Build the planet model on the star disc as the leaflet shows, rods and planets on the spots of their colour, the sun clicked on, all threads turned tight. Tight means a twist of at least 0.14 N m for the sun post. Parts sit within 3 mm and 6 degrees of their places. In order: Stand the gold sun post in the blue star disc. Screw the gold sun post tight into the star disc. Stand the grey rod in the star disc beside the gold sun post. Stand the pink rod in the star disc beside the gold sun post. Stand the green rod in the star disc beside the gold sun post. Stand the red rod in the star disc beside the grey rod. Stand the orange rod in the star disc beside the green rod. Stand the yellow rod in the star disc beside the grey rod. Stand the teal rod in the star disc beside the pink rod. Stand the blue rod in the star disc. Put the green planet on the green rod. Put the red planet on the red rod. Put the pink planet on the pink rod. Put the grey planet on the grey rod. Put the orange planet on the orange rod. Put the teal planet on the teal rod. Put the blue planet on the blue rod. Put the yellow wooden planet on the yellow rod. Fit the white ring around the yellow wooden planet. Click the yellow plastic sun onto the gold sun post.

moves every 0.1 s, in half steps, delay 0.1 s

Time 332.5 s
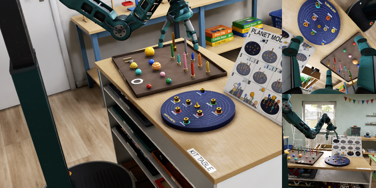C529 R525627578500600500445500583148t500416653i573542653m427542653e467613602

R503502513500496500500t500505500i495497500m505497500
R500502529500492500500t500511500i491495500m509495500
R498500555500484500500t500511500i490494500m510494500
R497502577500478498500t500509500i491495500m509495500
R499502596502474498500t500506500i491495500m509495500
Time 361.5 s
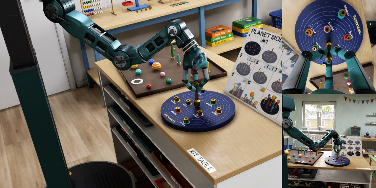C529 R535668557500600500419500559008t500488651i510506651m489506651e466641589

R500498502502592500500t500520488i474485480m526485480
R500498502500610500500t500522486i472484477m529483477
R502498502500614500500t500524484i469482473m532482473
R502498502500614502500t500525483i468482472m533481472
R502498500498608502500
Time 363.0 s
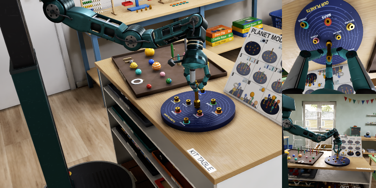C529 R535668557500600501528499596014t500485651i513508651m487507651e479622592

R498502500500390500500t500499500
R496500499498388500500
R496500499498388500500
R498500500500390500500t500498502i501501501m499500501
R500500498500426498500t500501502i498499501m502499501
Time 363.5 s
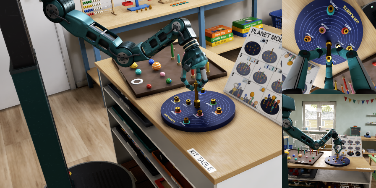C529 R535668558500600500434500575015t500484651i513508651m486508651e469639592

R500500498500468498500t500502501
Rt500505500i497498500m504498500
Rt500503500i499500500m502499500
Rt500505498i492496496m508496496
Rt500515491i480488486m520489486
Rt500524484i469482475m530483475
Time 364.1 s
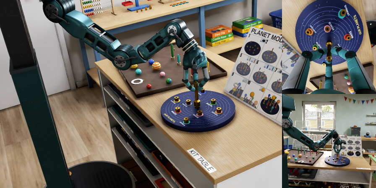C529 R535668557501600500418501557011t500486653i512507652m488507653e466641589

R500500500500504500500t500524483i469482473m531482473
R500498500500538500500t500525483i468481472m532482472
R500498500500580500500
R500498500500604500500
R500498502500612500500
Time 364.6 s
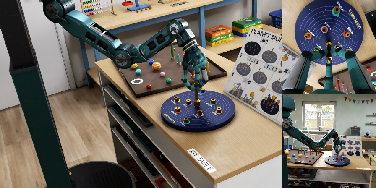C529 R535668557500600500437500578007t500489651i510506651m490506651e468639591

R500498502500614502500
R500498500500612502500
R500498500500598502500
R500498500500582500500
R502498500500572500500t500524484i469482474m531482474
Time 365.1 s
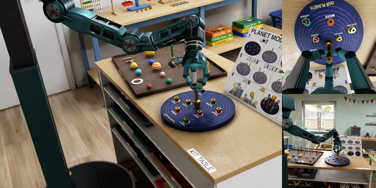C529 R535668557500600500530500595007t500489651i510506651m490506651e478624592

R500496500500552500500t500512494i484491490m516491490
R500496500500524500500t500500499i499500500m500500501
R502496500500488500500t500499500i501500500m499500500
R500498500500456500500t500499500i501501500m499501500
R500500502500436500500t500499499i501500499m499501499
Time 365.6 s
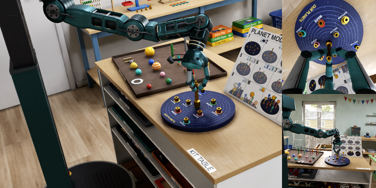C529 R535668557500600500560500580011t500486651i512507652m488507652e482613590

R500502502500422500500t500498499i501501499m498501499
R500502500500406500500
R498502500500394500500
R498500500500388500500
R498500500500388500500t500500501i501501501m498501501
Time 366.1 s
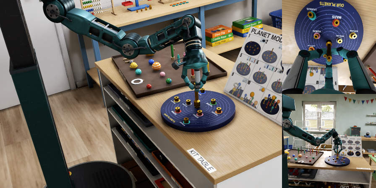C529 R535668558500600501488499599015t500484651i514508651m487508651e473632593

R498500500498388500500t500498501i502501501
R498500498498408498500t500501501i498499501m502499501
R500500498500452498500t500503501
Rt500503501i496498501
Rt500504500i496498500m504498500
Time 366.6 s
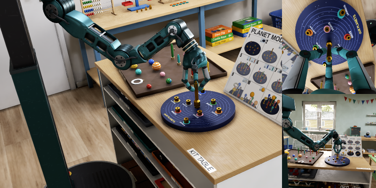C529 R535668557500600500419501558015t500484652i514508652m487508652e466641589

R500500502500500500500t500502499i497498498m503498499
Rt500511493i484491489m516491490
R500500500t500521487i472484478m527484479
Rt500523485i470483476m529483476
R498498500500520500500t500517490i476486483m523487483
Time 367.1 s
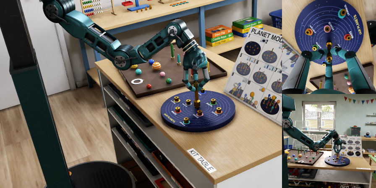C529 R535668557500600500418500558008t500488651i511506651m490506651e466641589

R498498500500564500500t500517490
R500498500500598500500
R500498502500612500500t500520488i473484479m526485479
R500498502500612500500t500523486i470483476m529483476
R500498502500612502500t500525483i468481471m532482472
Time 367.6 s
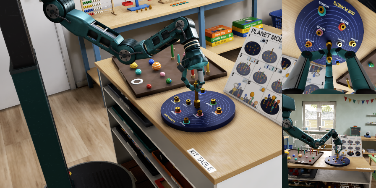C529 R535668557501600501476500597007t500488651i511506651m490506651e471636592

R500496502500604502500
R500496502500588502500
R500496502500576500500i468481472
R500496500500562500500t500522486i470483476m529484476
R500496502500536500500t500524484i468481473m531482473
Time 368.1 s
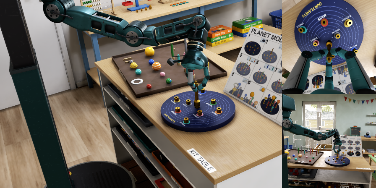C529 R535668557500600500555500583007t500489650i511506651m490506651e480617591

Rt500521487i471483477m528484477
Rt500517490i476486483m523487483
R500496502500500500500t500519488i474485480m526486480
Rt500522486i471483476m529484476
Rt500519488i474485480m526486480
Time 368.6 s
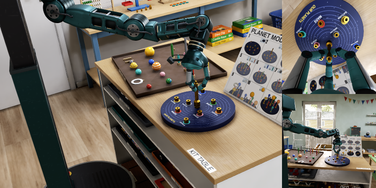C529 R535668557500600500563500577007t500489651i511506651m490506651e483610590

Rt500512494i483490490m516491490
Rt500503499i496498498m504498498
R500494500500492500500t500499500i501500500m499500500
R502496500500466500500i501501500
R500498502500442500500t500499499i501501499m499501499
R498502502500428500500t500498499i501501499m498501499
R498502502500412500500m498501500
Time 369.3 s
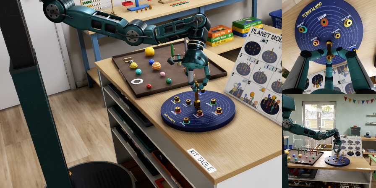C529 R535667557500600500544500590012t500485651i513508652m488507651e480619592

R500502500500398500500
R498502500500390500500
R498500500500388498500
R498500500498388498500t500499501i502501501m498501501
R498500498498396498500t500499502i500500501m500500501
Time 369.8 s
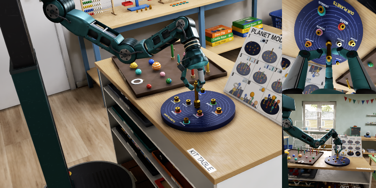C529 R535668558500600501456499590015t500484651i514508651m487508651e470637592

R498500498500434500500t500501502i497498501m502499501
R500500498500474500500t500503501m503498501
Rt500505500i496497500m504498500
Rt500503499i496498498m503498498
Rt500510494i486492491m514492491
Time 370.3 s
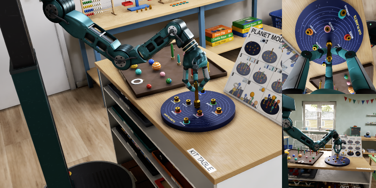C529 R535668557500600500418500557012t500486653i513507653m488507653e466641589

Rt500517489i477486483m523487483
Rt500520487i473485479m526485480
R500498500500508500500t500522486i471483477m529483477
R500498502500546500500t500522486i470483476m529483476
R500498502500588500500
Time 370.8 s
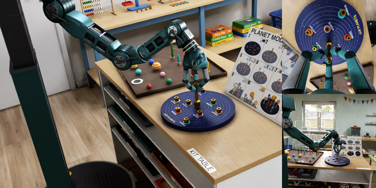C529 R535668557500600500419500559007t500489651i511506651m489506651e466641589

R500498502500608500500t500524484i469482474m531482474
R500498502500612500500t500525483i468481472m532481472
R500498502500614500500
R502496502500612502500
R502496500500596502500
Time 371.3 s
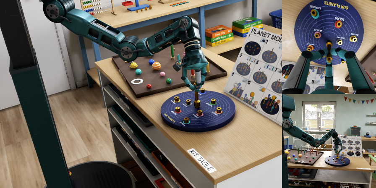C529 R535668557501600501497499600007t500489651i510506651m489506651e474632593

R502496500500580502500
R502496500500572500500t500521486i471484477m528484477
R500496500498548500500t500509495i487493492m513492492
R500494500t500499500i500500501m500500501
R502494500500482500500i501500500m499500500
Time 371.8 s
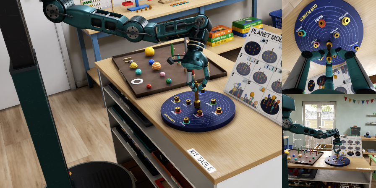C529 R535668557500600500562500579008t500488651i511506651m489506651e482612590

R502496500502450500500t500499500i501501500m499501500
R500500502500434500500t500499499m498501499
R498502502500420500500t500498499i501501498m498501499
R498504502500402500500i501501499m498501500
R498502500500392500500
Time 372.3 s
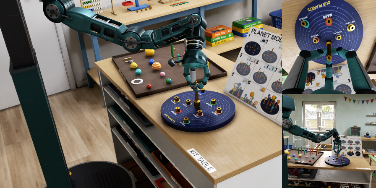C529 R535667558500600500523499597014t500485651i513508652m487507651e477625592

R498500500498388500500i501501500m499501500
R498500500498388500500t500499501i502501501m498501501
R498500500500388500500t500496502
R498500498500418500500t500501502i498499501m502499501
R500500498500460498500t500503501m503498501
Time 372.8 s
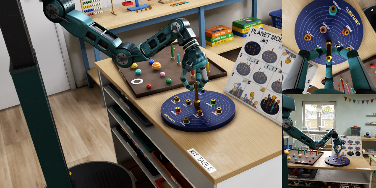C529 R535668558500600500429500571018t500482651i515509652m485509652e467640591

Rt500504500i496498500m504498500
Rt500505500i496498500m504497500
Rt500501500i499499500m502499499
Rt500508496i489494494m511493493
Rt500517490i478487484m523487484
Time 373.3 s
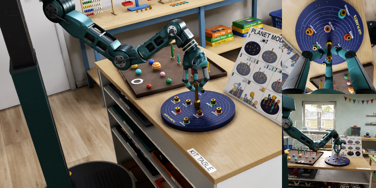C529 R535668557501600500418501557012t500486653i513507653m488507653e466641589

Rt500523486i471483477m529483477
R500500500500530500500t500524484i470483475m530482474
R498498500500574502500t500525483i468482473m532482472
R500498500500602502500i468482472
R500498502500610500500t500525483m532481472
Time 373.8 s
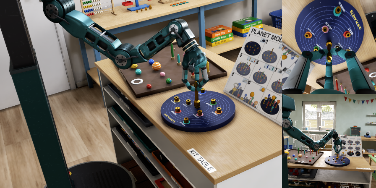C529 R535668557500600500434500576007t500489651i511506651m490506651e468639591

R500498502500612500500
R500498502500612500500i468481472
R500498502500602502500
R500498502500586502500
R500498502500574502500
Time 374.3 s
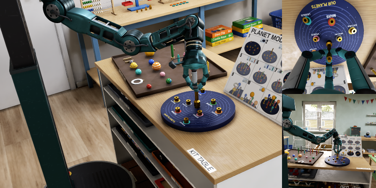C529 R535668557501600501527499596007t500489651i511506651m490506651e478625592

R500496502500558500500t500515492i480489487m520489487
R500496502500530500500t500501499i498499499m502499499
R500496500500496500500t500499500i501500500m499500500
R500498502500460500500t500499500i501501500m499501500
R500498502500438500500t500499499i501501499m499501499
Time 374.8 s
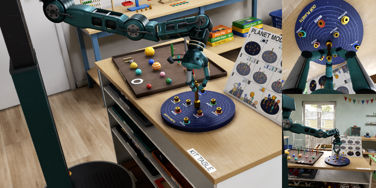C529 R535668557500600500561500579011t500487652i513507652m488507652e482612590

R500500500500426500500t500499499i501501499m498501499
R500502500500410500500t500498499i502501500m498501499
R500502500500394500500m498501500
R498500500500388500500
R496500499500388500500m498501500
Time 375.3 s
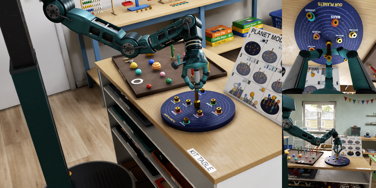C529 R535668558500600501491499600016t500484651i514508651m486508651e474631593

R496500499500388498500t500498501i502501501m498501501
R500500498498402498500t500500502i498499501m501499501
R500500498498442498500t500502502i497498501
Rt500504501i496498500m503498501
Rt500505500i495497500m504498500
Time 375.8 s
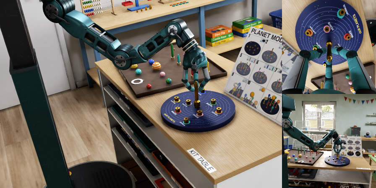C529 R535668557500600499419501558016t500483653i514508653m486508652e466641589

Rt500504500m504498500
Rt500507496i491495495m508495495
Rt500513492i483490488m516491489
Rt500515491i481489486m518490487
R500498500500514500500t500514493i482490488m517490489
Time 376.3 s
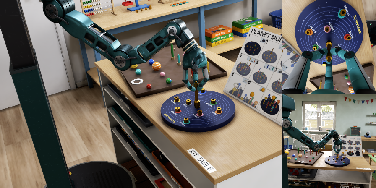C529 R535668557501600500418501558009t500488652i511506652m489507652e466641589

R500498502500554500500t500516491i479488485m520488486
R500498502502592500500t500517490i477487484m522487485
R500498502500610500500t500518489i477487483m522487484
R502498502500614502500t500521488i474485480m525485481
R502498502500614502500t500523485i471483476m529483477
